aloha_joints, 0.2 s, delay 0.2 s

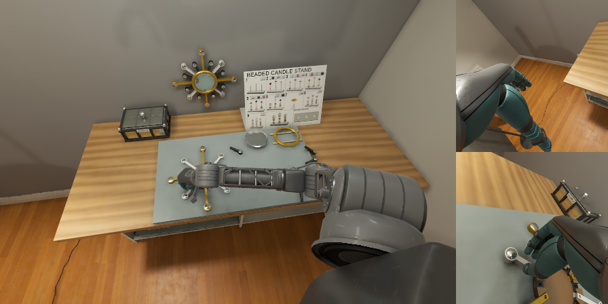R joints -9 37 -11 107 11 -58 39, 478 -354 47, 2 -1 -100, 97 -23 2, 16, tips 15 31 125, 24 62 126, 7 62 126, -10 40 66. L joints 77 37 -58 111 53 -100 60, 548 119 442, 0 0 -100, -100 0 0, 96, tips 15 12 123, 21 -106 124, 4 -106 125, -13 -107 122. Torso joints 540. Base. Head -68 54. Camera 188 -68 815, 22 -55 -81, -93 -38 0
[1.339, 0.650, -1.017, 1.945, 0.927, -1.740, 1.043, 1.00, 0.015, 0.012, 0.123, 0.021, -0.106, 0.124, 0.004, -0.106, 0.125, -0.013, -0.107, 0.122, -0.150, 0.648, -0.190, 1.875, 0.186, -1.012, 0.682, 0.17, 0.015, 0.031, 0.125, 0.024, 0.062, 0.126, 0.007, 0.062, 0.126, -0.010, 0.040, 0.066, 0.540, 0.000, 0.000, 0.000, -1.184, 0.940]

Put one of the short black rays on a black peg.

[1.339, 0.650, -1.017, 1.945, 0.927, -1.740, 1.043, 1.00, 0.015, 0.012, 0.123, 0.021, -0.106, 0.124, 0.004, -0.106, 0.125, -0.013, -0.107, 0.122, -0.152, 0.677, -0.160, 1.948, 0.225, -1.081, 0.677, 0.17, 0.015, 0.031, 0.125, 0.024, 0.062, 0.126, 0.007, 0.062, 0.126, -0.010, 0.040, 0.066, 0.540, 0.000, 0.000, 0.000, -1.184, 0.940]
